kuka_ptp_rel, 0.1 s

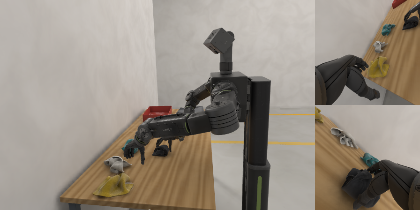R joints 55 49 -113 116 -21 -71 113, 439 -169 45, 36 0 -93, 93 0 36, 81, tips 12 -9 104, 17 86 105, 3 88 106, -11 88 102, -23 86 87. L joints 64 89 -79 112 96 -36 -18, 459 354 222, 7 -5 -100, -82 57 -8, 66, tips 12 0 104, 18 -78 105, 4 -79 105, -11 -79 102, -23 -80 90. Torso joints 813. Base. Camera 154 1256 676, 21 -95 -22, -98 -20 -6

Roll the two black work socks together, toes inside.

R: PTP_REL {A1 0.47, A2 -0.42, A3 -0.65, A4 -0.46, A5 0.12, A6 0.02, A7 0.53}
L: PTP_REL {A1 0.04, A2 0.02, A3 0.04, A4 0.01, A5 0.03, A6 -0.07, A7 0.01}
L: GRIP(66.0)
